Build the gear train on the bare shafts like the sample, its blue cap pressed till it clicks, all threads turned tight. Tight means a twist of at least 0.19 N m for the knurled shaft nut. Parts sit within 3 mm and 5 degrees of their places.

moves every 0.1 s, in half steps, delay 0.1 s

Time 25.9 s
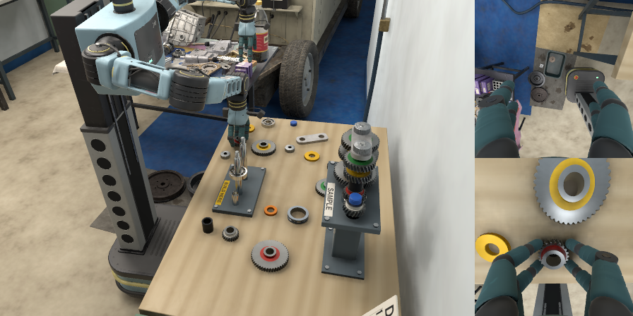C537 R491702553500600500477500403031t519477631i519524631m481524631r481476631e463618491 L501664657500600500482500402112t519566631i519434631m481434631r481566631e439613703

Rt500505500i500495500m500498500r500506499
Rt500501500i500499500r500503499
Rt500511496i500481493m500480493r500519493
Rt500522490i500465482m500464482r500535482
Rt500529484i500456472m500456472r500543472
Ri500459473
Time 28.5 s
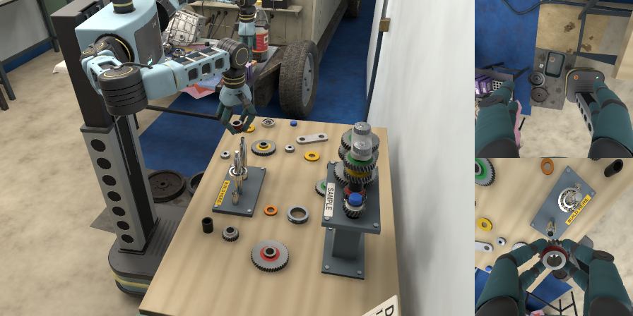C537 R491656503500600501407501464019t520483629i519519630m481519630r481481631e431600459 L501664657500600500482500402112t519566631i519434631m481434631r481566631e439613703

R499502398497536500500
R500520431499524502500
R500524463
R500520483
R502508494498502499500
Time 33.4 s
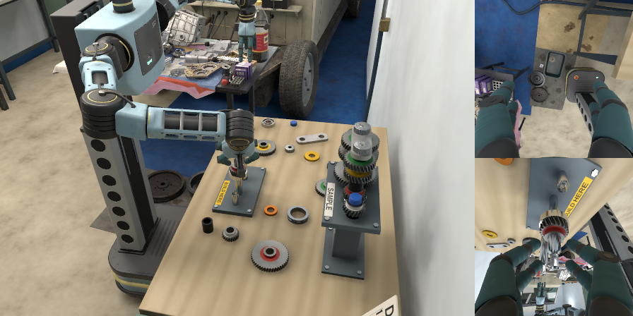C537 R491668485493580560401500489036t519474631i519526631m481526631r481474631e420611454 L501664657500600500482500402112t519566631i519434631m481434631r481566631e439613703

R499540502t500504500
R500546503t500501500i500499500m500499500r500501500
R500548503t500509498i500487497m500487497r500513496
R499556502t500519493i500470488m500471488r500530487
R499568502t500529486i500458476m500459475r500541474
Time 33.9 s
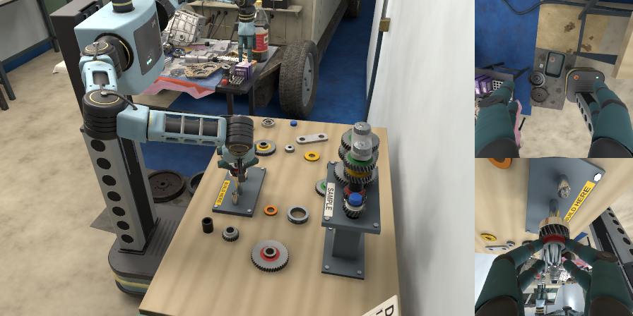C537 R491673485494580560401500489028t518478630i519523630m481521630r481480631e421612454 L501664658500600500482500402112t519566631i519434631m481434631r481566631e439613703

R502570501t501528487i500460478m500470481r500530480
R500570503t501523490i500466483m500484490r500516490
R500568503t501519493i500471488m500489495r500510495
R499568502t501516495i500475491m500493497r500507497
R500568503t501514495i500478492m500495498r500505498
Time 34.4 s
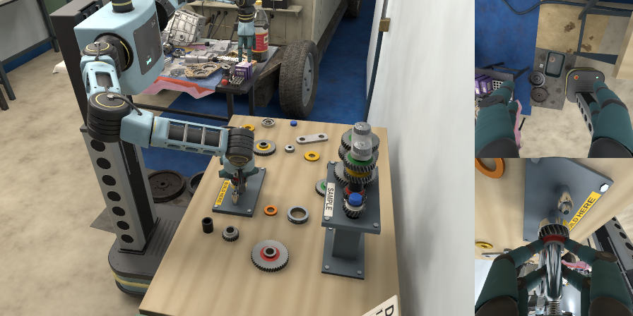C537 R491682485494580560401500489026t518479630i519522630m481506625r481496625e423615455 L501664658500600500482500402112t519566631i519434631m481434631r481566631e439613703

R500564503t501513496i500480493m500497498r500503498
R499558502t501511497i500482495m500498499r500501499
R499546502i500483495m500499499
Rm500499500r500501500
Rt501510497
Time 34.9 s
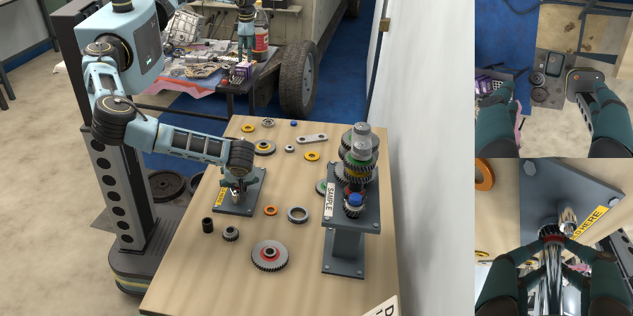C537 R491690485494580560401500489026t518479630i519522630m481507626r481494626e425617456 L501664658500600500482500402112t519566631i519434631m481434631r481566631e439613703

hold
hold
R500528503
R500532503
hold
R499532502502498501500t501511497i500483495m500497498r500503498
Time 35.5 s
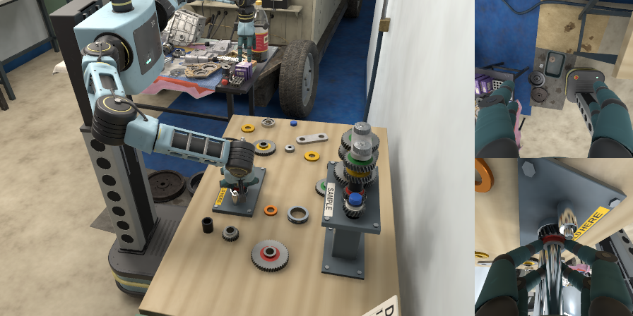C537 R491690485494580560401500490026t518479630i519522629m481508627r481494626e425617456 L501664658500600500482500402112t519566631i519434631m481434631r481566631e439612703

Rt501513497i500481495m500496498r500504498
Rt501513496i500480494m500494497r500505497
Rt501514496i500479493m500494497r500506497
hold
R499522502t501512497i500481495m500497499r500503499 L509506487t500488500i500512500m500512500r500488500
R499504502t501506499i500490498m500505502r500494502 L513514465
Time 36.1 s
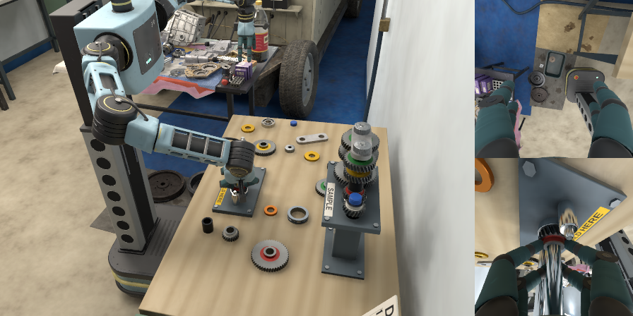C537 R491690485494580559401500489027t518479630i519522629m481507626r481495626e425617456 L501664658500600500482500402112t519566631i519434631m481434631r481566631e439612703

R500492500t501498501i500500502m500515505r500483505 L521526434t500489500i500511500m500511500r500489500
R500486503t501495502i500504502m500518505r500480505 L526536403t500489499i500510499m500510499r500490499e587456469
R500472503i500505502e491486496 L528542382t500489500i500511500m500511500r500489500
R499450504t500495501i500505501e489480495 L529548371t500489500i500511500m500511500r500489500
R499422504t500499500i500503500e483472493 L530550366t500495500i500510500m500510500r500490500
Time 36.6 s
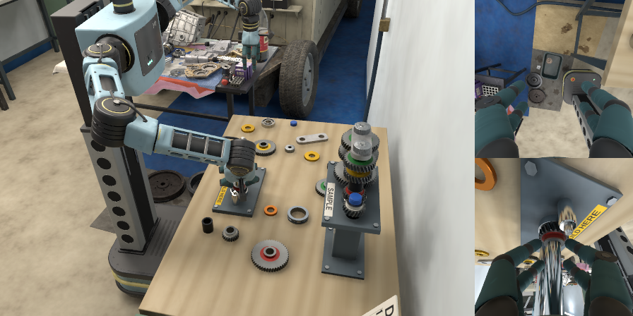C537 R491687485493580560401500489034t519474631i519525631m481523631r481476631e424617455 L505669642500600502482501402078t519546631i519452631m481452631r481548631e450607699

R499392504i500501500m500502500 L529552363t500495500i500504500m500504500r500496500
R496370502493500500500 L529552361i500504500m500504500r500496500
R490356497484500498500 L530552359t500490499i500513499m500513499r500487499
R475364490464500496500 L530550359t500499500i500502500m500502500r500498500
R454386479440500494500 L529550361
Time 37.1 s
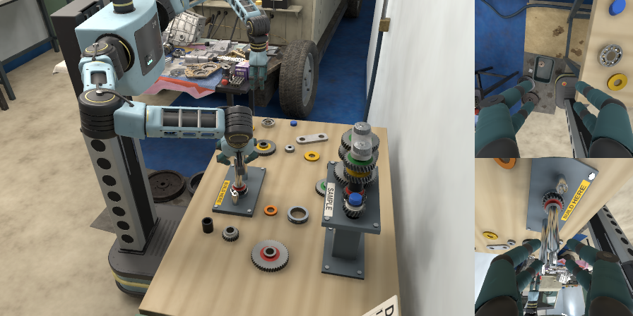C537 R491665485494583556401500489036t519474631i519526631m481526631r481474631e419610454 L511679615499600502482501402058t519537631i519463631m481463631r481537631e473601682

R433424469421500493500 L528552362
R419468459408500491500 L528554365
R410506450417500492500 L524556382
R405534444445500495500 L518558410
R414550448471500499500 L511548444
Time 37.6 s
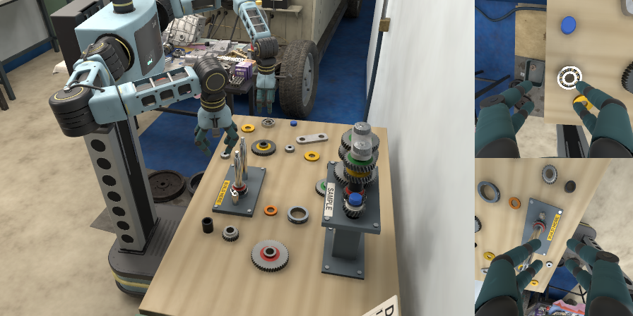C537 R479654477499599513401501489036t519474631i519526631m481526631r481474631e407607452 L517688591499600501482501402063t519540631i519460631m481460631r481540631e488605657

R430560460 L507534470
R454552474
R475534490
hold
hold
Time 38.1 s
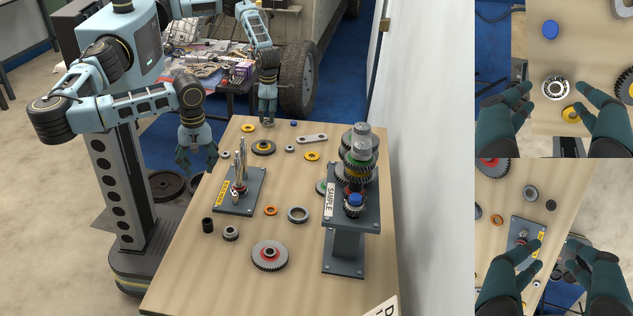C537 R466664469500600500401500489036t519474631i519526631m481526631r481474631e393611452 L518694583500600500482500402063t519540631i519460631m481460631r481540631e490609650

hold
L499502502
R500502503
R500502503
L498502503
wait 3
L498520499t500495500i500505500m500505500r500495500
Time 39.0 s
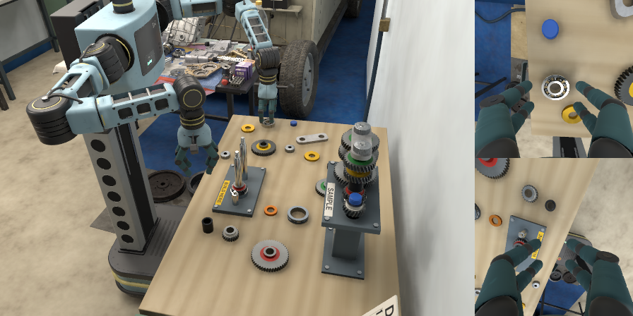C537 R466664469500600500401500489036t519474631i519526631m481526631r481474631e393611452 L518694583500600500482500402063t519540631i519460631m481460631r481540631e490609650

L498538499
L498546499t500495500
L500540500t500495500i500505500m500505500r500495500
L500528503t500495500i500505500m500505500r500495500
Lt500495500i500505500m500505500r500495500
